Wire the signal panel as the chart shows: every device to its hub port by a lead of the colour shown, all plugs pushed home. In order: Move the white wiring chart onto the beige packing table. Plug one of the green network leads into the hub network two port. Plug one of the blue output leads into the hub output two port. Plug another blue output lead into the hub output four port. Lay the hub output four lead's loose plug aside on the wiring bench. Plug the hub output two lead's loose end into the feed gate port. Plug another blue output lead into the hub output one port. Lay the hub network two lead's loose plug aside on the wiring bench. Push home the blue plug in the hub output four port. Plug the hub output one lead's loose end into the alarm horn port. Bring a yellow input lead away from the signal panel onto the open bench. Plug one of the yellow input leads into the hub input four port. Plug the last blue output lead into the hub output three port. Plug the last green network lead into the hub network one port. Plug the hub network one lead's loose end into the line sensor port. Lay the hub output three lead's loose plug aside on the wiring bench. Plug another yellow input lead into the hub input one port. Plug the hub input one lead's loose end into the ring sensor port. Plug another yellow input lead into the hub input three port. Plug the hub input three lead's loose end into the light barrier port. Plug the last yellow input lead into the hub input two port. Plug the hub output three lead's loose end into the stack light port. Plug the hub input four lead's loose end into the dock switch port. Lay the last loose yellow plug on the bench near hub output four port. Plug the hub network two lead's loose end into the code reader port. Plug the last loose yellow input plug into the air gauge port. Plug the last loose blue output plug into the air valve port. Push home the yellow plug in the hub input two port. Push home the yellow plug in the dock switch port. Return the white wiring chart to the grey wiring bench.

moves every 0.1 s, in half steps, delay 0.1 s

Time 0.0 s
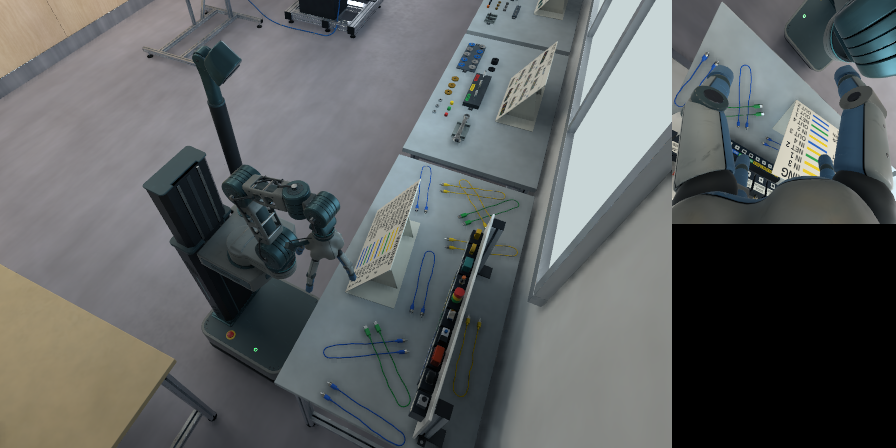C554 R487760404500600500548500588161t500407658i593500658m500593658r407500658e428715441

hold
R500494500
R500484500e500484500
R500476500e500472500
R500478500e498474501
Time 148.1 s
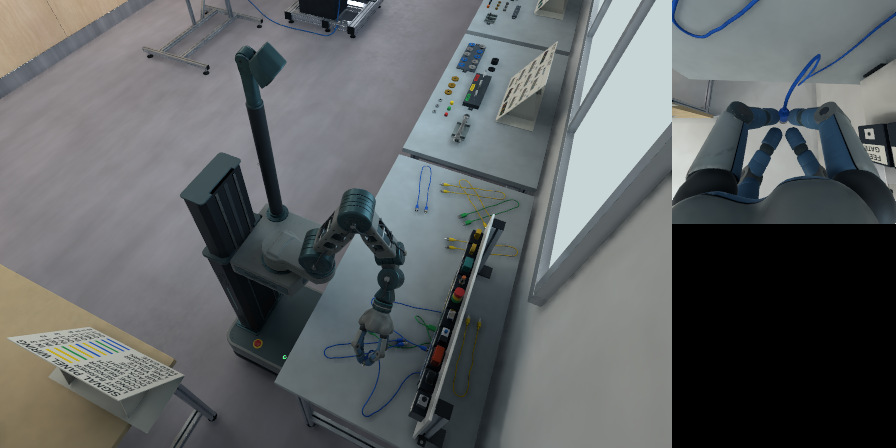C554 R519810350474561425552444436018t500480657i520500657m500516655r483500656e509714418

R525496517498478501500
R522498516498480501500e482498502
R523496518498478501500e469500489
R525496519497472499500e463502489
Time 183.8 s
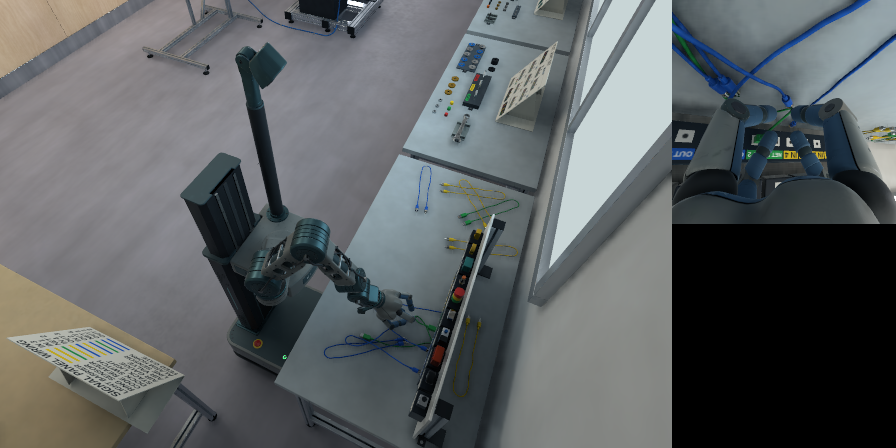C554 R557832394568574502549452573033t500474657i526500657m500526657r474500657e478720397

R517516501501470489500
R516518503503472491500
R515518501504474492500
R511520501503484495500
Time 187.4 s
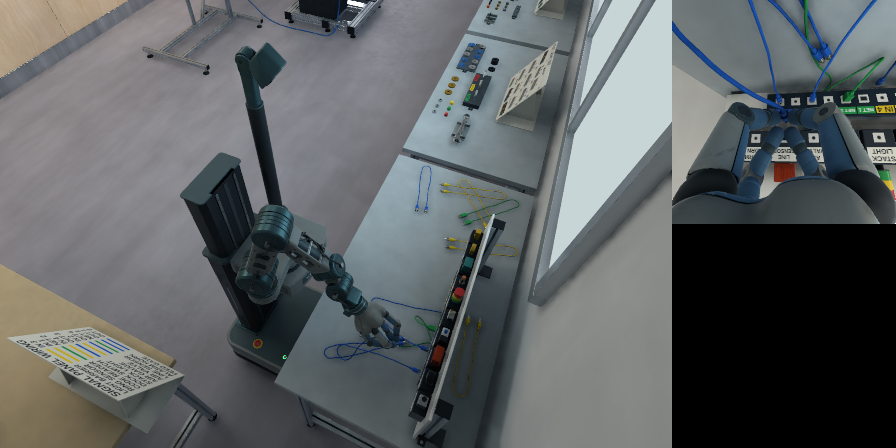C554 R537810361561567459579448532014t500481657i519500657m500514654r487500654e454711401

R468500456500538500500
R467502456498538501500
R465506459498538501500
R463510459498538501500
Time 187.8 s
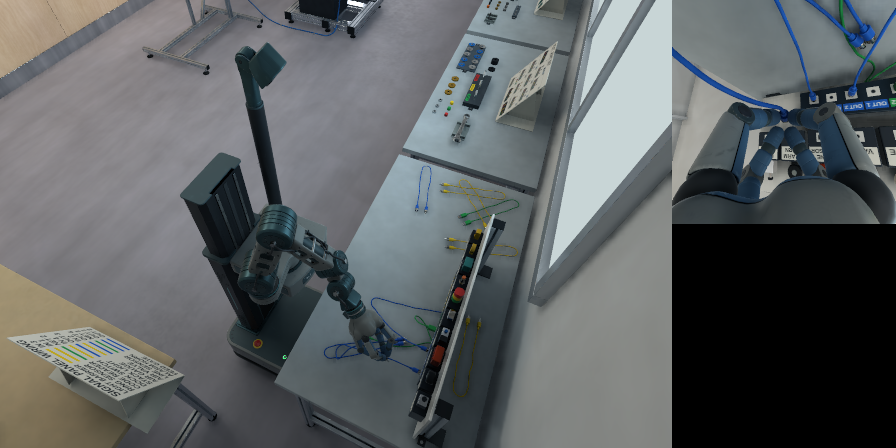C554 R530810351548567443585448509014t500481657i519500657m500514654r487500654e457712402

R461514458500538500500
R461518460500538500500t500504498i494500497m500501500r499500500e527516499
R460520463498538501500t500503499m500502501r498500501
R456524464498538501500i496500498m500503501r497500501
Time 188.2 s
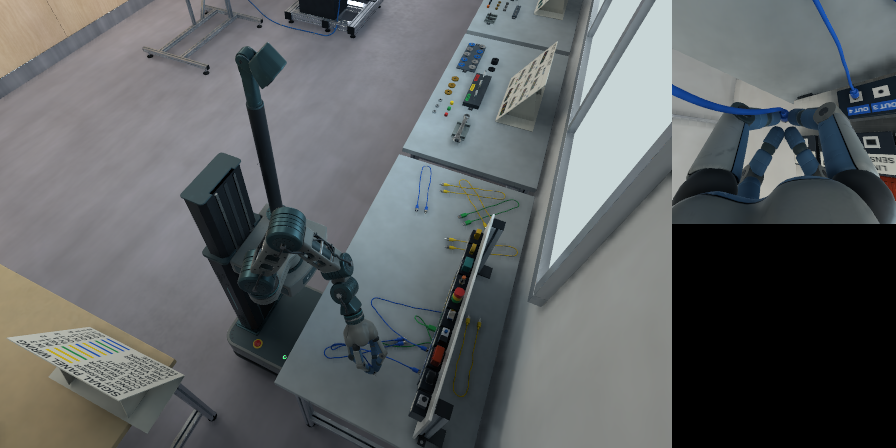C554 R521813342530567432584447485014t500481657i519500657m500514654r487500654e462714402

R457528466500538500500
R453534467500538500500
R451540472500536500500t500503499i495500498
R449548479501536502500
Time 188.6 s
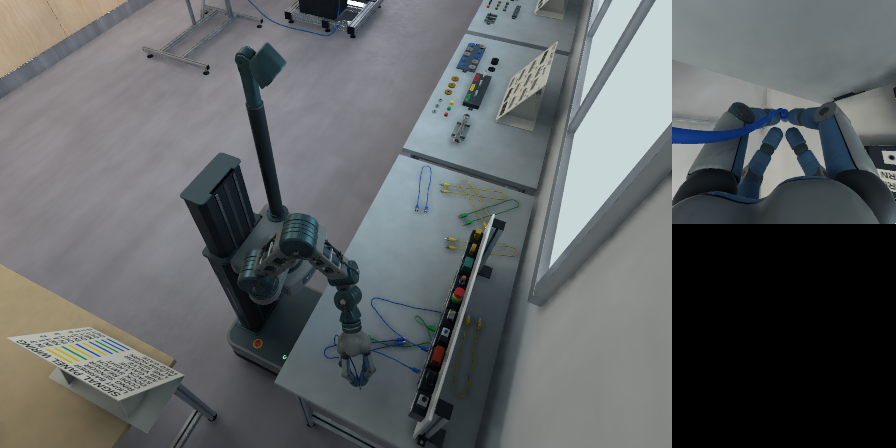C554 R511820335510567426576447463017t500481657i520500657m500516655r484500655e471719400

R449554485501532502500
R456554494500520500500
R465550501i494500498m500499500r501500500
R478542503t500504498i493500497m500498499e518532498
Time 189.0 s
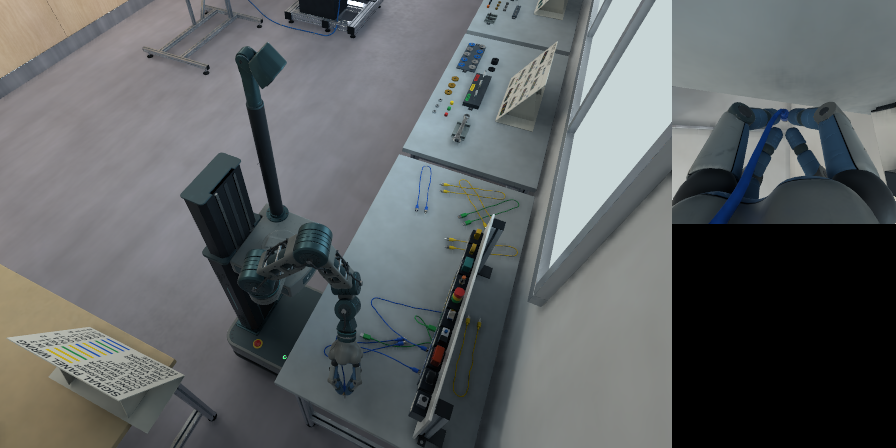C554 R500831332496567426568448449017t500481658i520500657m500516655r484500655e479726398

R492534503500500500500t500503498i495500498m500500501e516530499
R501528502
R503522501t500503499m500501500r499500500
R500510500
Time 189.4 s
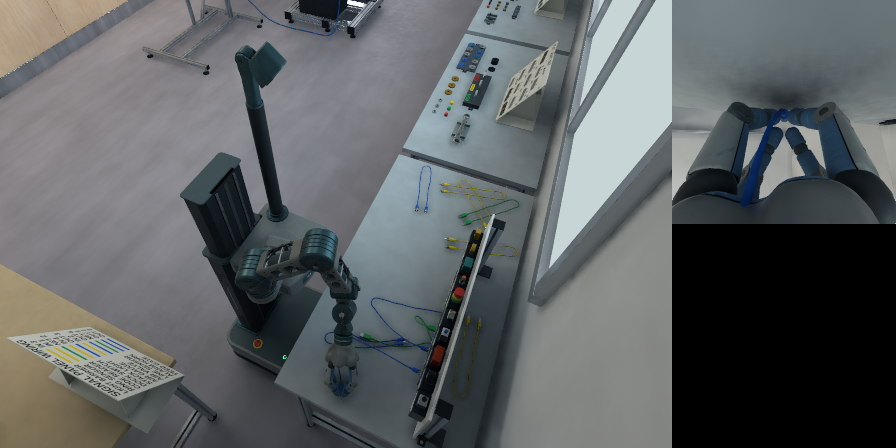C554 R498839332496567426568447449017t500481657i520500657m500516656r485500655e483732397

hold
hold
hold
Rt500502499i498500499
Rt500500499i499500500
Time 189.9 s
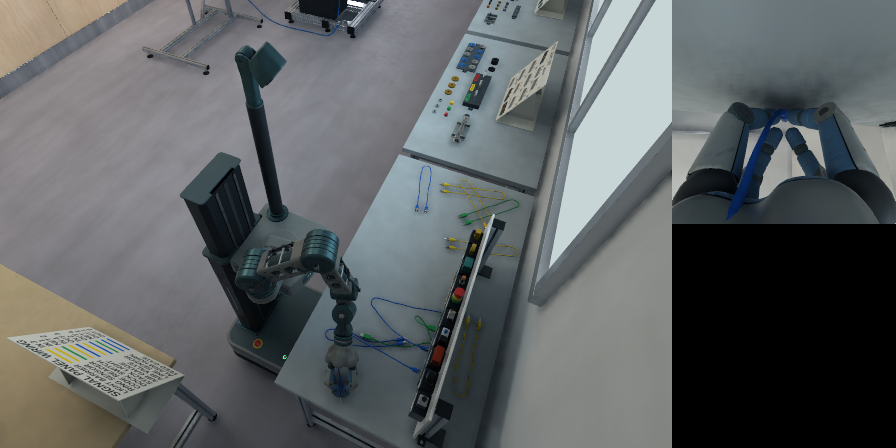C554 R498839332496567426568447449017t500481657i520500657m500516655r484500655e484732397

Rt500498500i502500500m500502500r498500500
Rt500496500i504500500m500505500r495500500
Rt500495500i505500499
hold
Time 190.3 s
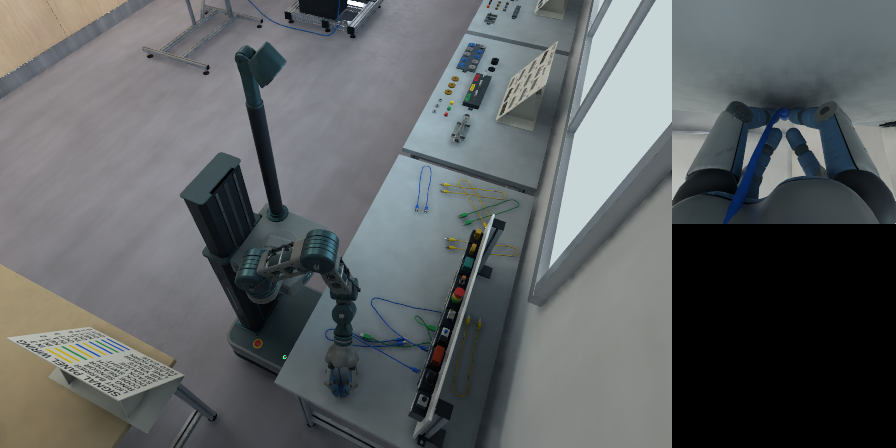C554 R498839332496567426568448449021t500478657i522500658m500518655r482500655e484732397

Ri502500500m500503501r496500501
Rm500504501r496500501
hold
R501498497m500502501r498500501
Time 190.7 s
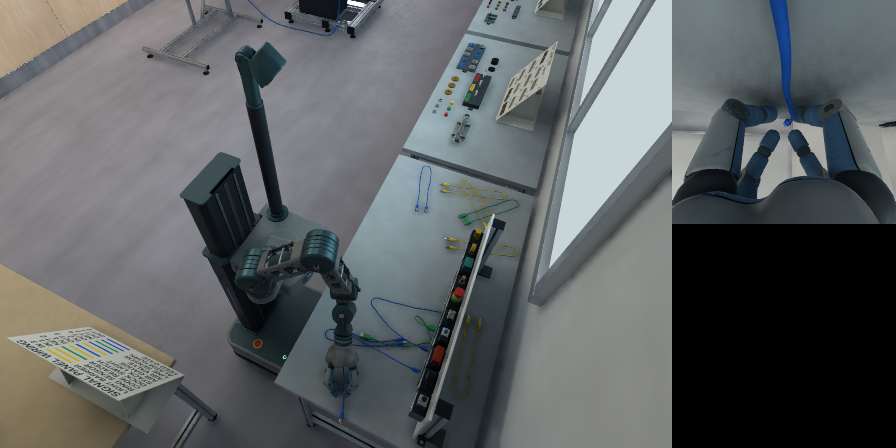C554 R498839332496567426568447449029t500475657i525500657m500522656r478500656e484732397

Ri501500500
R501494496r499500501
R499488498m500501501r499500501
R497480499
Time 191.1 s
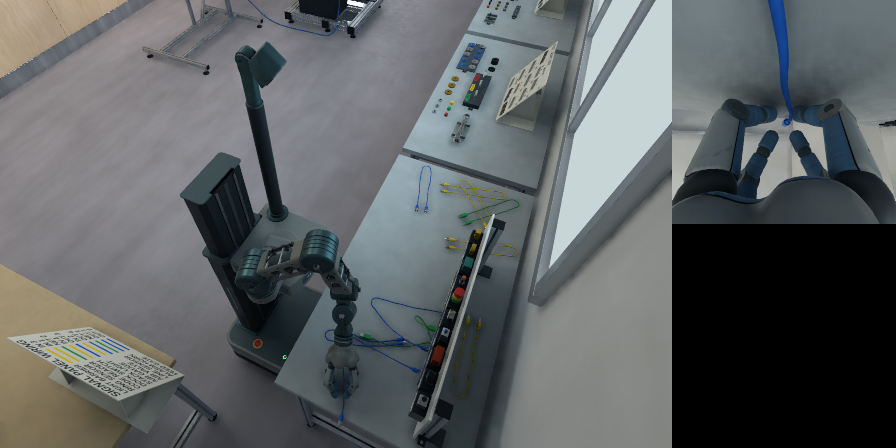C554 R498839332496567426568447449031t500475657i526500657m500524657r475500657e484732397

R500468500
R500454500m500501500r499500500
R500460500
R500480500
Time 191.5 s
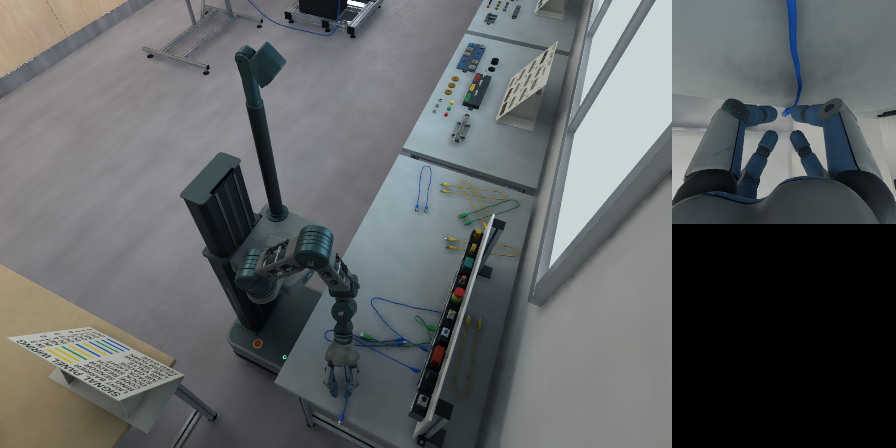C554 R498832332496567426568447449032t500474657i526500657m500525657r475500657e479727397

hold
hold
hold
R510478511498492501500t500501499i497500499m500497499r503500499
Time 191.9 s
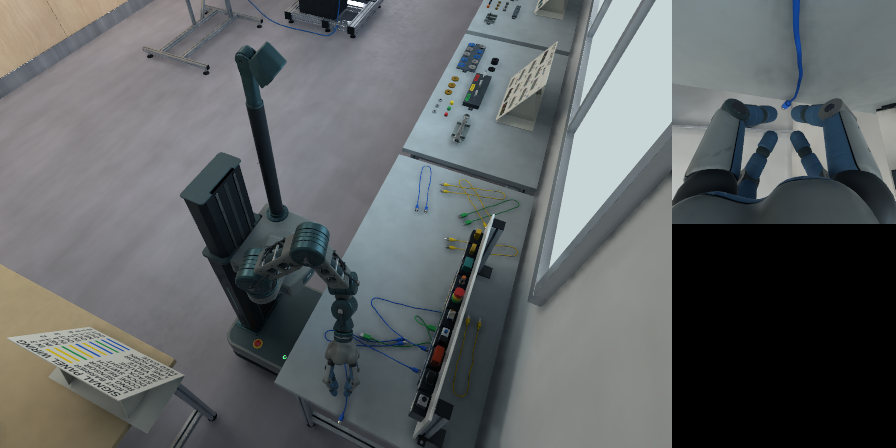C554 R498829332496567426568448449033t500474657i526500657m500526657r474500657e478725398

R523460524498480501500t500507497i488500495m500488495r512500495
R537460541498472501500t500502500i496500499m500496499r504500499
R551470551498466501500t500508497i488500495m500488495r512500495
R562478560498464501500t500499502i503500503m500504503r497500503e477486531
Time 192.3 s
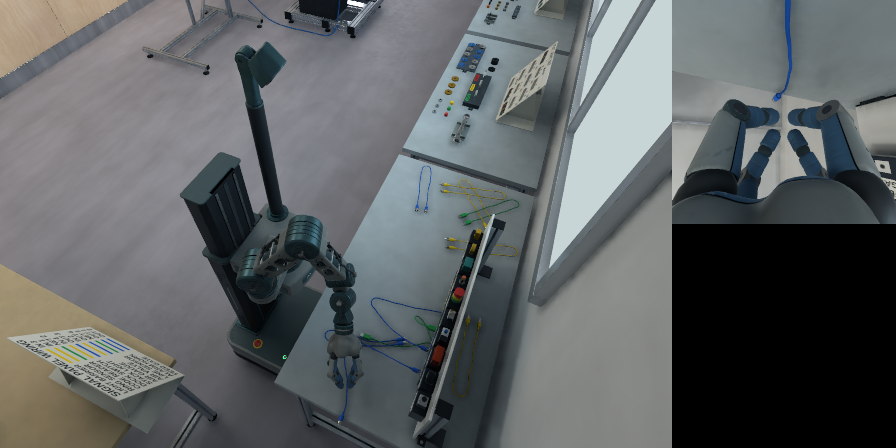C554 R503823336505566425574447458021t500479655i519500655m500519655r481500655e473720401

R566484566498462501500t500503499i495500498m500495498r505500498e487490530
R569488568499462498500t500495502i506500503m500506503r494500503e496492525
R574492570499464498500t500498501i505500502m500504502r495500502e504494524
R573496573497464499500e506498525
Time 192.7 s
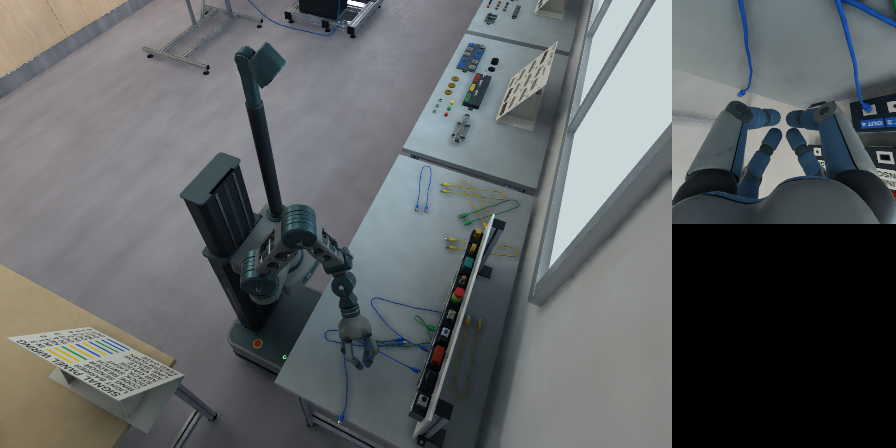C554 R518819350526565429582447481018t500480656i517500655m500517655r483500655e470718407

R573498573497464499500
R575500572499462498500
R575502572500464500500
R573504573500464500500
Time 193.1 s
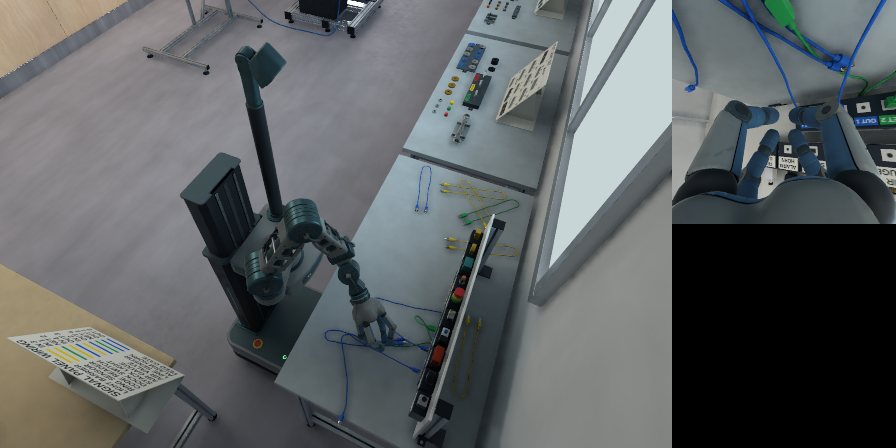C554 R534819366544564437584446504025t500478657i522500657m500522657r478500657e473718412

R575506574499464498500
R573508573499464498500
R573510573499462498500
R572514571499462498500
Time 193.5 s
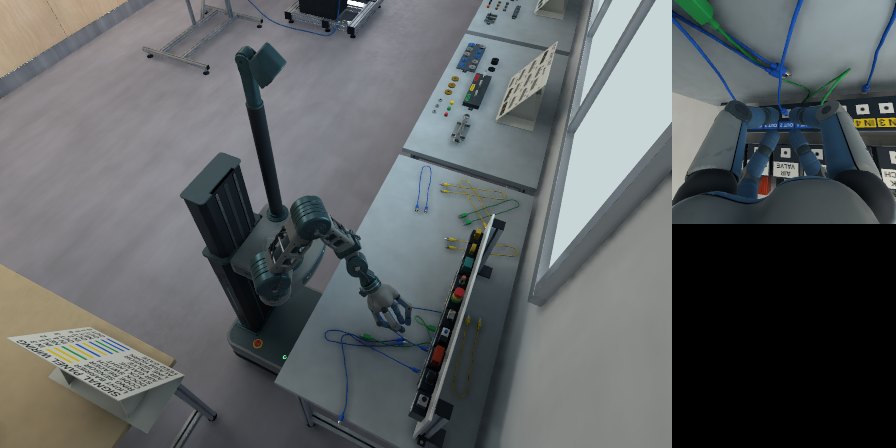C554 R550820382559564451580446526025t500478657i522500657m500522657r478500657e478719416

R571518567499462498500
R568524566501462497500e534518499
R563530561501464497500e535526499
R547540547499472498500
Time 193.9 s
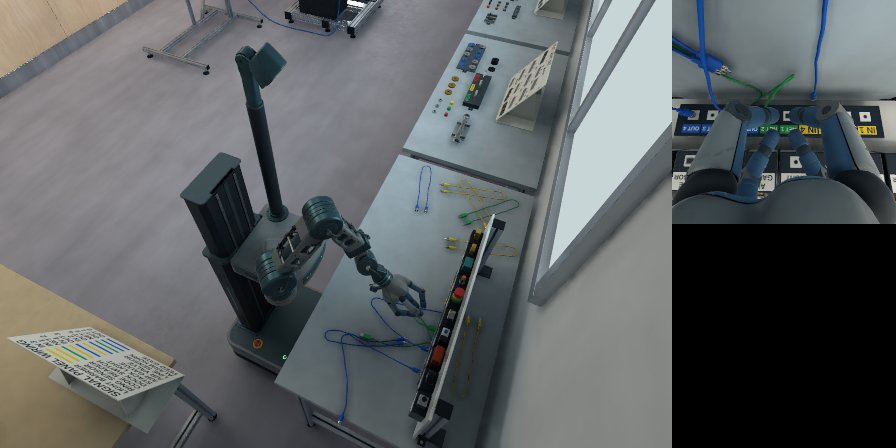C554 R566824398571563469569445548025t500478657i522500657m500522657r478500657e486722417

R534546533499480498500
R518532517502488499500
R503512503502496499500
hold
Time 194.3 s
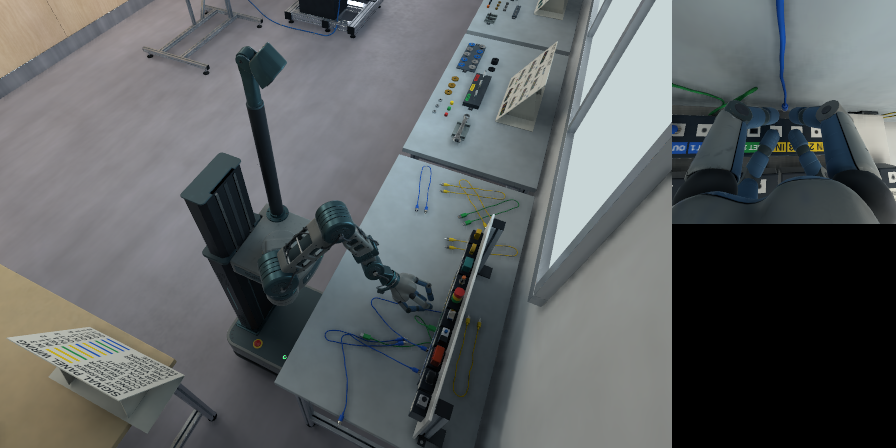C554 R575832406576562480560445558025t500478657i522500657m500522657r478500657e494728418

hold
R507516496
R513532494
R511534496
